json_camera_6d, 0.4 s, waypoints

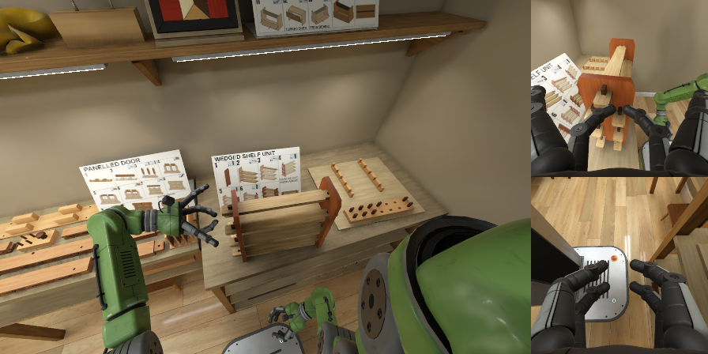R 43 614 823, -67 64 38, -31 -70 64, 30, tips 18 -23 146, 18 23 146, -18 23 146, -18 -23 146. L -156 115 604, 91 -1 42, 30 70 -64, 126, tips 18 102 130, 18 -101 130, -18 -13 146, -18 13 146. Base. Head -18 48. Camera 1666, 0 -67 -74
{"right": {"position": [0.043, 0.614, 0.823], "rotation": [-0.673, -0.309, -0.672, -0.312, -0.705, 0.637], "gripper": 0.030, "thumb": [0.018, -0.023, 0.146], "index": [0.018, 0.023, 0.146], "middle": [-0.018, 0.023, 0.146], "ring": [-0.018, -0.023, 0.146]}, "left": {"position": [-0.156, 0.115, 0.604], "rotation": [0.286, -0.710, -0.644, 0.304, 0.704, -0.642], "gripper": 0.126, "thumb": [0.018, 0.102, 0.130], "index": [0.018, -0.101, 0.130], "middle": [-0.018, -0.013, 0.146], "ring": [-0.018, 0.013, 0.146]}, "base": [0.000, 0.000, 0.000], "head": [-0.315, 0.836]}

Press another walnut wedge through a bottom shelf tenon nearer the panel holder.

{"right": {"position": [0.043, 0.614, 0.823], "rotation": [-0.674, -0.309, -0.671, -0.312, -0.705, 0.637], "gripper": 0.030, "thumb": [0.018, -0.024, 0.146], "index": [0.018, 0.022, 0.146], "middle": [-0.018, 0.022, 0.146], "ring": [-0.018, -0.024, 0.146]}, "left": {"position": [-0.067, 0.051, 0.572], "rotation": [0.302, -0.733, -0.609, 0.394, 0.678, -0.620], "gripper": 0.126, "thumb": [0.018, 0.102, 0.130], "index": [0.018, -0.101, 0.130], "middle": [-0.018, -0.013, 0.146], "ring": [-0.018, 0.011, 0.146]}, "base": [0.000, 0.000, 0.001], "head": [-0.315, 0.837]}
